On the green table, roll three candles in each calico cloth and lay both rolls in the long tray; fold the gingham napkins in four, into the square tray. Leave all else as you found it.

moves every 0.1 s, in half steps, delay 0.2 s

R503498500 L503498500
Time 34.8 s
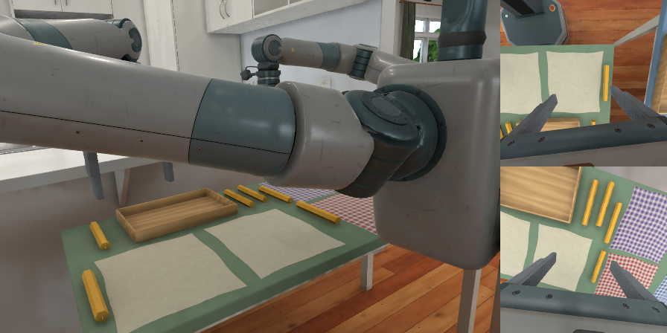C514 R512547494500600500577500564128e590490528 L442547406500600500423500436128e434494323

hold
R503500500
Re497498502 Le498494501
Re498494504 Le498488501
Re498490504 Le497482500
R503500498e496488505 L503500498e497480500
Re496486505 Le497478500
Re498484507 Le497474500
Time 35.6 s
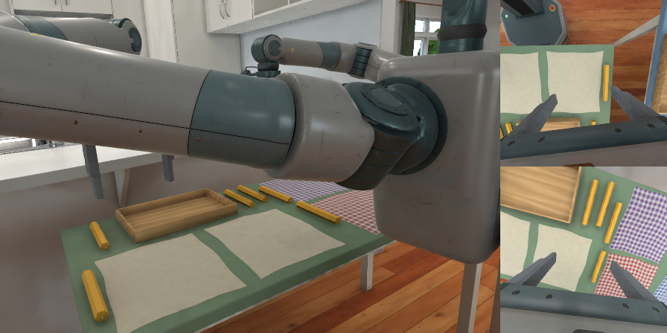C514 R512547494500600500577500564128e590489528 L442547406500600500423500436128e434493323

Re498484507 L503500500e496470501
Re498482507 Le496468501
Re498480507 Le496468501
R503500500e498480507 Le496466501
Re496478505 Le496464501
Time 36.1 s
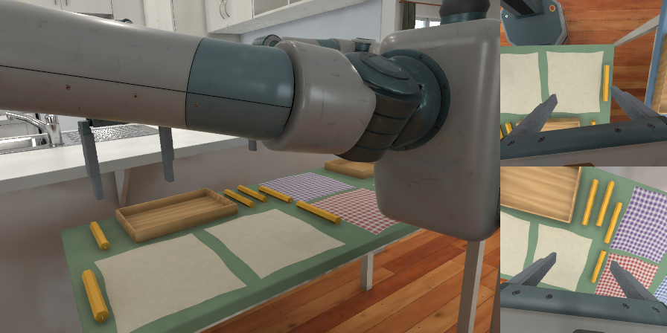C514 R512547494500600500577500564128e589485530 L442547406500600500423500436128e433487322

Re496478505 Le496464501
Re496480505 Le497462502
Re498480504 Le497464502
Re498482504 Le497468502
R503498500e497482502 Le495470504
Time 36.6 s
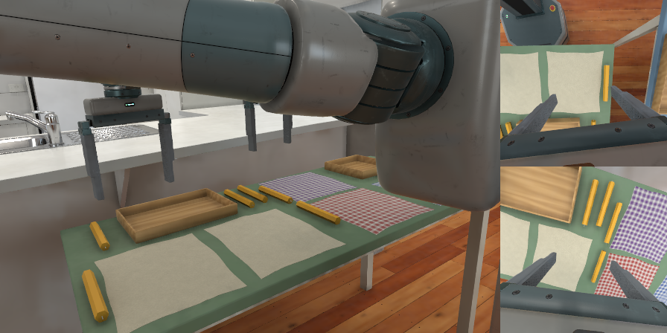C514 R512547494500600500577500564128e589479531 L442548406500600500423500436128e433478322

Re497480502 L503496498e496466505
Re497482502 Le496466505
Re497486502 Le496470505
R503496498 L503496500
Re498492501 Le498484507
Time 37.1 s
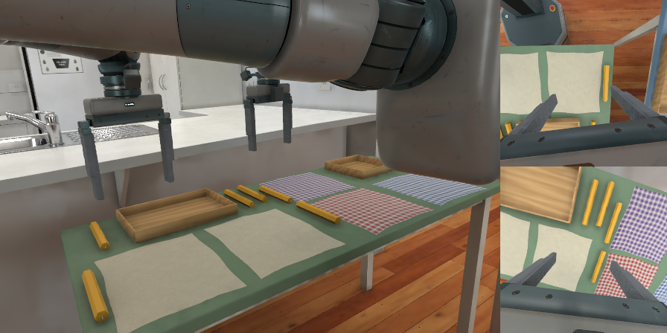C514 R512547494500600500577500564128e589475531 L442547406500600500423500436128e432472322

hold
R503496500
hold
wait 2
R502498496498502501500
R502500489496504501500
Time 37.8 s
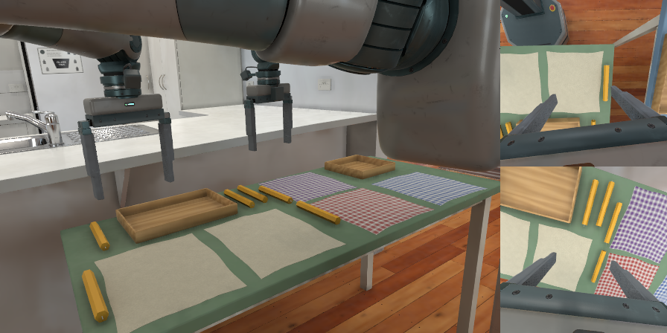C514 R512547494500600500577500564128e589474532 L442547406500600500423500436128e432470322

R502502479491506502500e497506500
R500504467485510504500e504506502
R499506456478516504500e504510502
R498508444472522503500e504514502
R496506431467526502500e508516504
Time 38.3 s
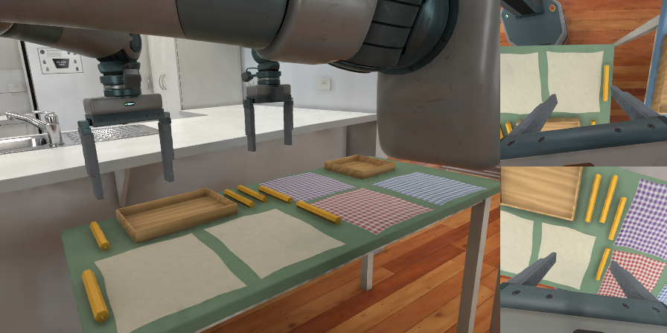C514 R512548490499600494579504561128e589474532 L442547406500600500423500436128e432469322

R495502419461530501500e508520504
R493496410456536501500e515520506
R490490403450542500500e518522507
R485482399445548496500e518524507
R481470397440554493500e515530506
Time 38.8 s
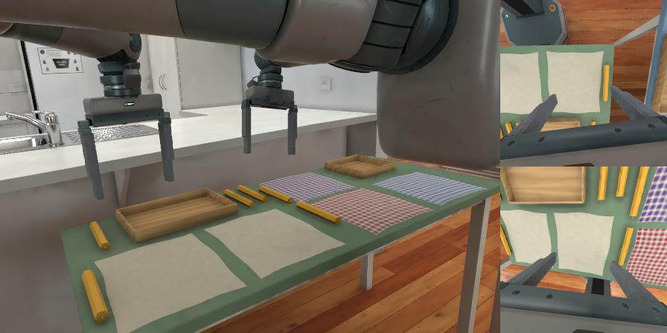C514 R510549473493594467591519536128e591478533 L442547406500600500423500436128e432470322

R475458399433560487500e520532507
R468448404428564484500e519534506
R460438413424570479500e522534506
R451430424420574473500e525540506
R443424443415578466500e524542505
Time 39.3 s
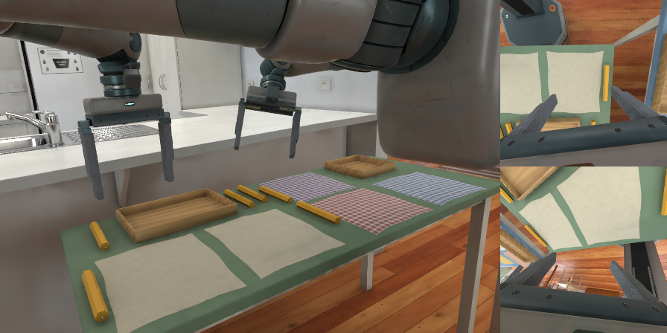C514 R505542454481575437598518492128e594482534 L442547406500600500423500436128e432469322

R434418465411580461500e526540505
R427418489408582454500e529540506
R421422514403586447500e528540504
R419428538397588439500e528534504
R419436558394586435500
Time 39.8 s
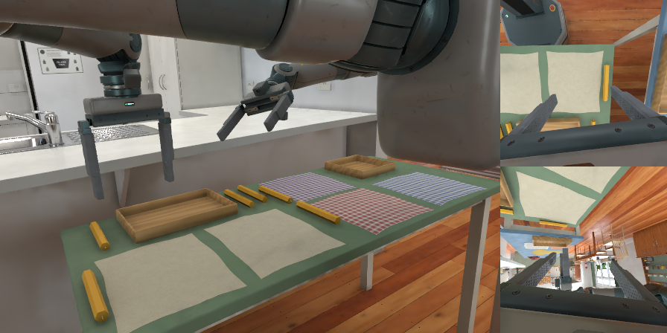C514 R490525446451535420572464440128e600489535 L442547406500600500423500436128e432469322

R425446573390584430500
R432460583391580427500
R444478589391578427500
R455498593389574428500
R469520596389574428500
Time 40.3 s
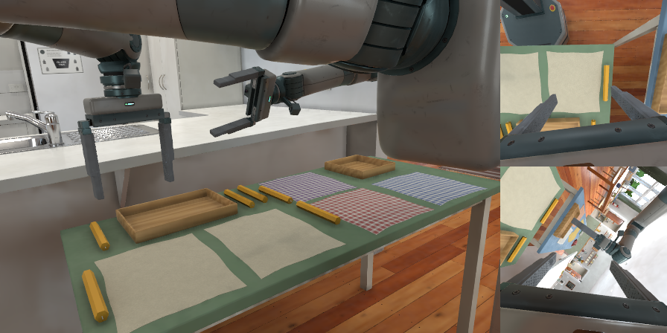C514 R474515460419514443504405470128e604491536 L442547406500600500423500436128e432470322

R483540598392574429500e511502502
R501558594395576429500e512494503
R517574590399576431500e510488503
R534590579403578433500e510494503
R553600571408578434500e510492503
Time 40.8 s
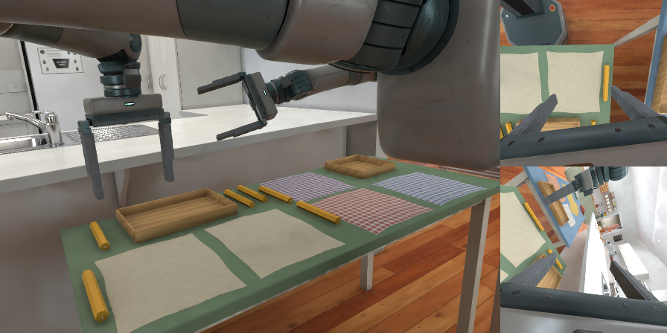C514 R471523479407528475463424554128e607492536 L442547406500600500423500436128e432469322

R569604559414578435500e510494503
R586606548419578435500e506490501
R599604536426578438500e506492501
R611600525435576439500e507486502
R619590516443574440500
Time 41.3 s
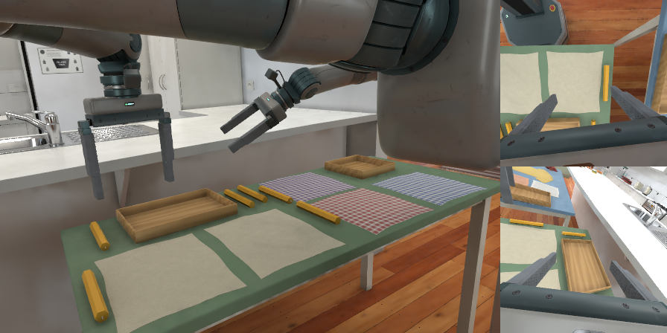C514 R484544492421561497488489599128e610491537 L442547406500600500423500436128e432469322

R625580507450572440500
R627570500457568442500
R628560494464564445500e500494500
R626548491470558450500e503488500
R622538489477554452500e500490500
